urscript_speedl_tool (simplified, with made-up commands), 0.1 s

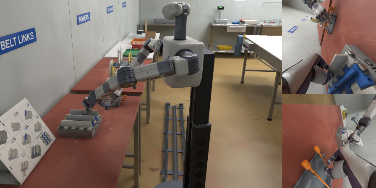R -224 814 1961, -56 83 6, -10 0 -99, 0, tips 15 36 124, 16 57 126, 6 43 74, -10 40 66, -22 40 59. L -377 773 1676, -61 79 8, -6 6 -100, 0, tips 15 -34 125, 16 -52 126, 7 -45 66, -10 -42 59, -21 -40 54. Base. Camera 848, 0 36 93, 100 0 0

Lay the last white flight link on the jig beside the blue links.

right: speedl(in_tool([0.000, 0.000, 0.000, 0.00, 0.00, 0.00]), a=5)
right: rq_move(255)
right: set_thumb([0.000, 0.000, 0.000])
right: set_index([0.002, -0.015, -0.001])
right: set_middle([0.000, 0.000, 0.000])
right: set_ring([0.000, 0.000, 0.000])
right: set_little([0.000, 0.000, 0.000])
left: speedl(in_tool([0.000, 0.000, 0.000, 0.00, 0.00, 0.00]), a=5)
left: rq_move(244)
left: set_thumb([-0.001, 0.026, 0.001])
left: set_index([-0.001, -0.024, 0.001])
left: set_middle([0.000, 0.000, 0.000])
left: set_ring([0.000, 0.000, 0.000])
left: set_little([0.000, 0.000, 0.000])
set_base([0.000, 0.000, 0.00])
